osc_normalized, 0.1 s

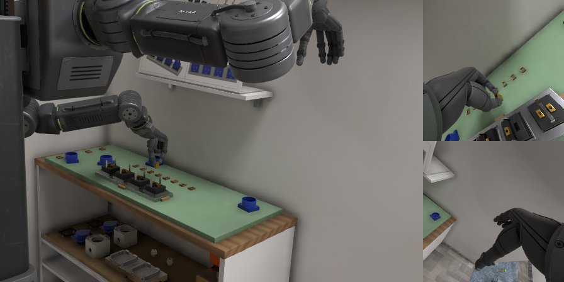R 399 -405 455, 0 0 -100, 100 0 0, 81, tips 13 -10 103, 18 89 104, 3 90 105, -11 90 102, -24 88 86. L 447 114 96, 1 0 -100, -100 -3 -1, 3, tips 13 -28 104, 14 -49 105, 6 -37 58, -8 -35 51, -18 -33 47. Base. Camera -501 -945 550, 72 64 -26, 68 -73 6

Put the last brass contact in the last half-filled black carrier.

[0.000, 0.000, 0.000, 0.000, 0.000, 0.000, -1.00, 0.000, 0.000, 0.000, 0.000, 0.000, 0.000, 0.000, 0.000, 0.000, 0.000, 0.000, 0.000, 0.000, 0.000, 0.000, -0.063, 0.009, -0.008, 0.000, 0.000, 0.000, 1.00, 0.000, 0.000, 0.000, 0.000, 0.000, 0.000, 0.000, 0.000, 0.000, 0.000, 0.000, 0.000, 0.000, 0.000, 0.000, 0.000, 0.000, 0.000]
